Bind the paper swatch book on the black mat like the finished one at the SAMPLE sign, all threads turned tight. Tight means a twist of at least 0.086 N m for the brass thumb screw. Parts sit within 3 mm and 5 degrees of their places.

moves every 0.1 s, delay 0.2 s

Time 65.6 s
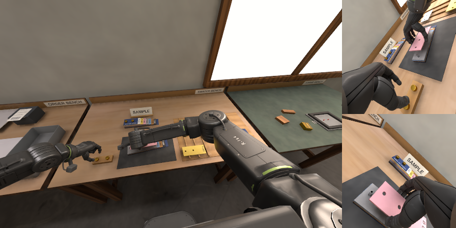C545 R452642335495600498474501597053t513506604i517571605m503571605r489571603l477567592e535578314 L408631312501600500466500406017t513481604i513440605m505463563r492466556l482467551e370554230

hold
R501499499
hold
hold
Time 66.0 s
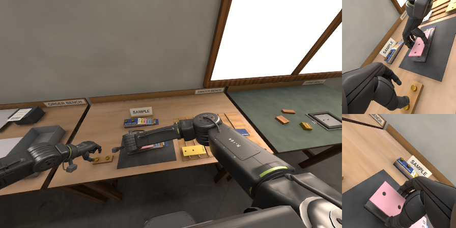C545 R448642333495600497474501597053t513506604i517571605m503571605r489571603l477567592e531579313 L408631312501600500466500406017t513481604i513440605m505463563r492466556l482467551e370554230

hold
hold
R503499500
hold
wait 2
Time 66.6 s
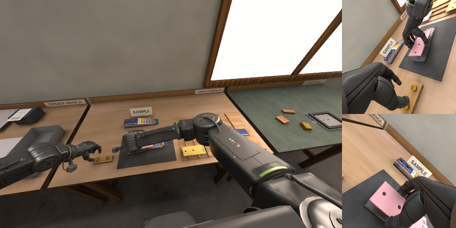C545 R448642333495600498474501597053t513506604i517571605m503571605r489571603l477567592e531579313 L408631312501600500466500406017t513481604i513440605m505463563r492466556l482467551e370554230

hold
R501502500501500496500
R500504500502500493500
R500505500
R500504500
